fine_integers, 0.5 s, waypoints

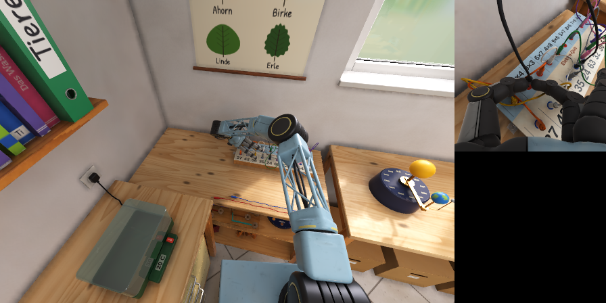R 927 108 86, 31 -70 -64, -88 -46 8, 4, tips 0 -16 159, 30 125 157, 0 12 161, -30 125 157. Base. Camera 21 208 931, 70 4 -72, 5 -100 0
92663,10834,8637,21376,-12348,9264,391,0,-1560,15898,3034,12459,15683,0,1162,16096,-3034,12452,15673,0,0,0

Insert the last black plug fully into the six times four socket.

92750,10848,8366,21242,-12960,9067,0,0,39,14864,3034,12660,15541,0,-1316,14391,-3034,12595,15523,1,-1,-5
